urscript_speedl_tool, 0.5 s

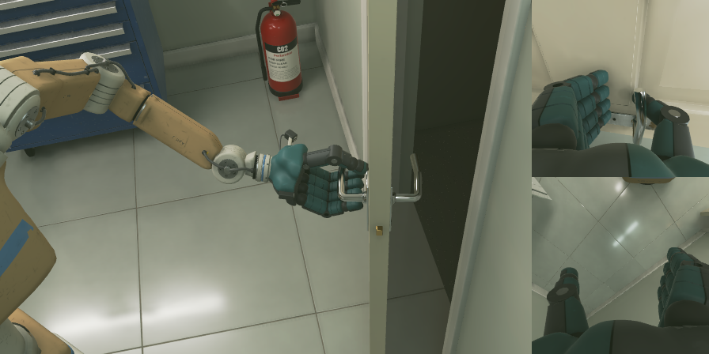R -277 1195 11, 0 100 0, 59 0 81, 156, tips 0 -96 181, 43 93 184, 14 93 184, -14 93 184, -43 93 184. L 50 1179 936, 98 15 -12, 16 -99 2, 42, tips 0 36 181, 43 -31 184, 14 -31 184, -14 -31 184, -43 -31 184. Camera 2162, -9 77 63, 99 12 0

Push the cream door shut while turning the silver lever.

speedl(in_tool([0.000, 0.000, 0.000, 0.00, 0.00, 0.00]), a=5) # right
rq_move(0) # right
set_thumb([0.000, 0.000, 0.000]) # right
set_index([0.000, 0.000, 0.000]) # right
set_middle([0.000, 0.000, 0.000]) # right
set_ring([0.000, 0.000, 0.000]) # right
set_little([0.000, 0.000, 0.000]) # right
speedl(in_tool([-0.034, -0.051, 0.015, 0.01, -0.09, -0.64]), a=5) # left
rq_move(206) # left
set_thumb([0.000, -0.005, 0.000]) # left
set_index([0.000, 0.000, 0.000]) # left
set_middle([0.000, 0.000, 0.000]) # left
set_ring([0.000, 0.000, 0.000]) # left
set_little([0.000, 0.000, 0.000]) # left
